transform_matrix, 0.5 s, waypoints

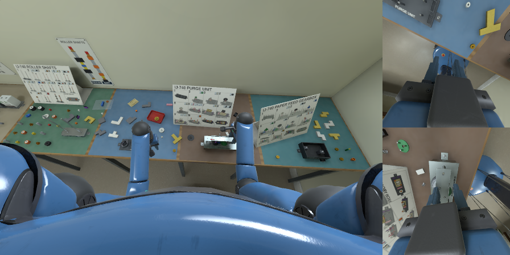R 479 -238 931, 0 1 -100, -97 -25 0, 35. L 386 240 959, 0 0 -100, 27 -96 0, 36. Base. Camera 97 4 1726, 50 2 -87, 5 -100 0
right matrix: 0.250 -0.968 0.003 0.479 -0.968 -0.250 0.006 -0.238 -0.005 -0.004 -1.000 0.931; gripper: 0.035
left matrix: 0.962 0.274 0.000 0.386 0.274 -0.962 0.003 0.240 0.001 -0.003 -1.000 0.959; gripper: 0.036
base: 0.000 0.000 0.000

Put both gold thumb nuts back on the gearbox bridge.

right matrix: 0.747 -0.665 0.005 0.451 -0.665 -0.747 0.005 -0.387 0.000 -0.007 -1.000 0.931
left matrix: 0.975 0.223 -0.001 0.406 0.223 -0.975 -0.002 0.195 -0.001 0.002 -1.000 0.957
